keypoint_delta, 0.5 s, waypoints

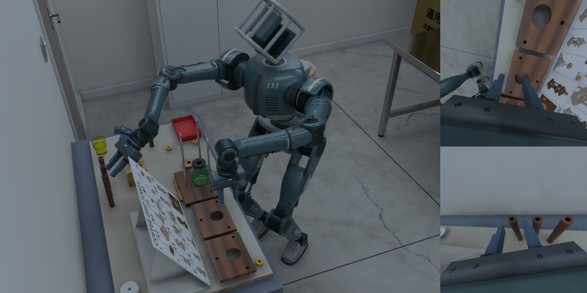R -450 1070 1259, -68 57 -45, -55 1 84, 38. L -22 1092 1115, 0 100 0, -95 0 -32, 39. Base. Camera 1252, -3 61 79, 100 5 0

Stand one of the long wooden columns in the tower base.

R471524479501499500501499500 L500500500499500500499500500 B500500500
